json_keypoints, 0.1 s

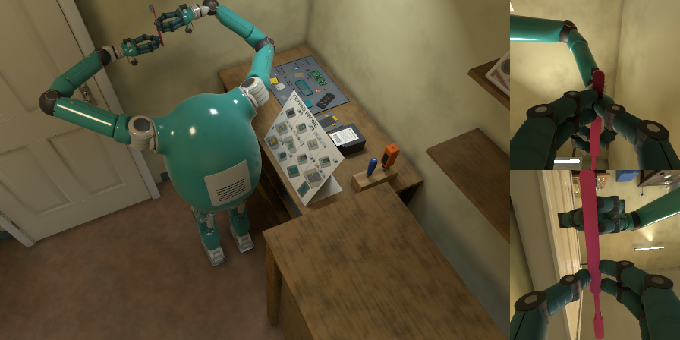R 426 -4 1346, -2 100 -3, -100 -2 1, 7, tips 0 -12 145, 12 11 146, -12 12 146. L 423 24 1284, 0 -100 -1, 100 0 1, 0, tips 0 8 145, 12 -5 147, -12 -6 146. Base. Camera -1017 249 2275, 53 -24 -82, -45 -89 -3
{"right": {"points": [427.7, -123.6, 1349.5, 438.9, -3.4, 1346.0, 412.2, -3.9, 1346.3], "thumb": [0.0, -12.1, 145.0], "index": [11.5, 11.5, 145.8], "middle": [-11.5, 12.0, 146.0]}, "left": {"points": [422.7, 144.1, 1284.8, 432.9, 24.1, 1284.1, 412.9, 24.0, 1283.8], "thumb": [0.0, 7.8, 145.4], "index": [11.5, -5.4, 146.9], "middle": [-11.5, -5.5, 145.6]}, "base": [0.0, 0.0, 0.000]}

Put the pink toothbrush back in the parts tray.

{"right": {"points": [428.0, -123.5, 1349.4, 439.5, -3.3, 1346.0, 412.4, -3.8, 1346.3], "thumb": [0.0, -14.2, 145.1], "index": [11.5, 12.6, 145.8], "middle": [-11.5, 13.2, 146.1]}, "left": {"points": [422.8, 144.0, 1284.7, 432.9, 24.0, 1284.0, 412.9, 24.0, 1283.7], "thumb": [0.0, -0.3, 141.9], "index": [11.5, 0.3, 144.5], "middle": [-11.5, -2.4, 144.1]}}
